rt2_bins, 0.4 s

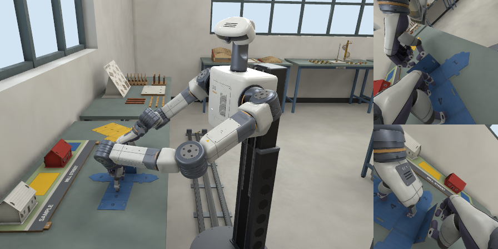R 523 -123 71, 4 -1 -100, 92 -40 4, 3, tips 20 34 105, 18 61 109, 6 43 74, -10 40 66, -21 39 60. L 565 -26 15, 0 0 -100, 40 92 0, 47, tips 14 -4 124, 15 -89 124, 6 -44 74, -10 -40 66, -21 -39 60. Base. Camera 722 1020 673, -37 -86 -36, -92 39 2

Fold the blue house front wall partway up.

0 132 140 136 128 129 132 239 127 127 129 129 128 127 128 128 128 128 128 128 128 128 128 128 128 128 128 128 128 137 128 128 128 128 128 128 128 128 128 128 128 128 128 128 128 128 128 128
